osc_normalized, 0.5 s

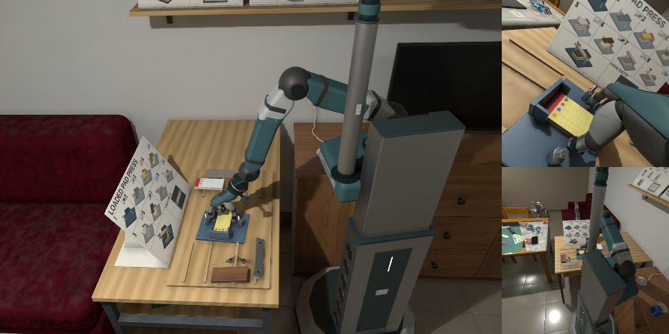R 80 568 35, -15 -1 -99, 27 96 -5, 41, tips 14 7 124, 16 81 125, 6 45 63. Base. Camera -943 558 1099, 78 -8 -63, -13 -99 -4

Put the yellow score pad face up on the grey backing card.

[0.033, -0.012, 0.068, 0.000, -0.001, -0.015, 0.14, 0.000, 0.010, 0.000, 0.000, 0.017, 0.000, 0.000, -0.007, 0.025, 0.000, 0.000, 0.000]
